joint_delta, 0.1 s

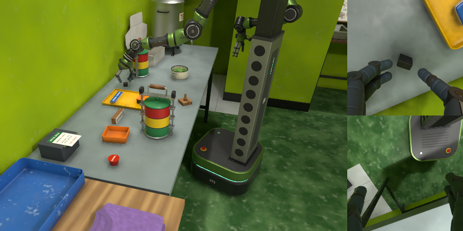R joints 1 -49 126 -41 -79 -83, 147 -293 913, 0 0 -100, 0 100 0, 126, tips 0 -75 146, 12 74 147, -12 74 147. L joints 28 20 57 -25 -40 -123, 579 498 846, 19 -8 -98, 40 92 0, 42, tips 0 30 146, 12 -29 147, -12 -29 146. Torso joints 781. Base. Camera -547 1665 1566, 46 -72 -52, -83 -56 3

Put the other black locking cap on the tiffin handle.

Rt500500500i500499500m500500500 L500519434482546527499t500500500i500500500m500501500 B500500500
